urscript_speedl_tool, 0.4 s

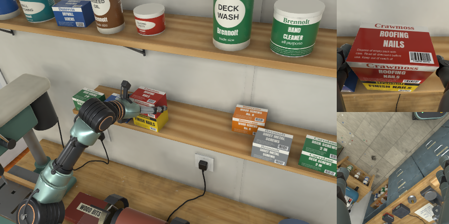R 240 651 -406, 0 100 0, -34 0 94, 126, tips 0 -75 146, 12 74 147, -12 74 147. L -123 589 777, 44 47 77, 87 0 -49, 114, tips 0 66 146, 12 -65 147, -12 -65 147. Camera 685, -5 63 78, 100 8 0

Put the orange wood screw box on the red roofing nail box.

speedl(in_tool([0.001, 0.000, 0.000, 0.00, 0.00, 0.00]), a=5) # right
rq_move(0) # right
set_thumb([0.000, 0.000, 0.000]) # right
set_index([0.000, 0.000, 0.000]) # right
set_middle([0.000, 0.000, 0.000]) # right
speedl(in_tool([-0.024, 0.031, -0.143, -0.03, 0.14, 0.39]), a=5) # left
rq_move(24) # left
set_thumb([0.000, 0.000, 0.000]) # left
set_index([0.000, 0.000, 0.000]) # left
set_middle([0.000, 0.000, 0.000]) # left
